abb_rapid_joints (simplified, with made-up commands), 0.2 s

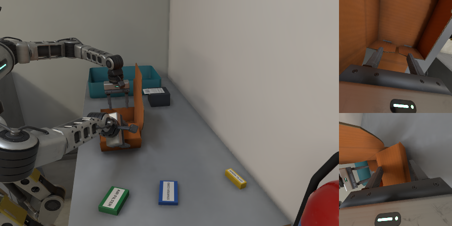R joints 74 49 -95 108 68 -27 77, 488 -66 80, 42 64 -64, -1 -70 -71, 72. L joints 84 43 -91 94 85 -85 -39, 479 196 88, 3 0 -100, -100 2 -3, 66. Torso joints 388. Base. Camera 439 -878 562, 24 87 -43, 97 -25 3
T_ROB_R: MoveAbsJ [74.3,49.2,-95.4,108.0,68.0,-27.2,76.7], v10, fine, tool0;
T_ROB_R: g_MoveTo 72.0;
T_ROB_L: MoveAbsJ [84.2,42.8,-90.6,94.0,84.5,-84.6,-39.5], v10, fine, tool0;
T_ROB_L: g_MoveTo 65.5;
Set_torso [387.8];
Set_base [0.0,0.0,0.0];

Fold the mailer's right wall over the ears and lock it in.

T_ROB_R: MoveAbsJ [74.3,48.8,-95.4,107.5,68.2,-27.4,76.7], v10, fine, tool0;
T_ROB_L: MoveAbsJ [82.8,42.3,-91.5,92.5,84.4,-83.8,-40.5], v50, fine, tool0;
T_ROB_L: g_MoveTo 66.4;
Set_torso [386.7];
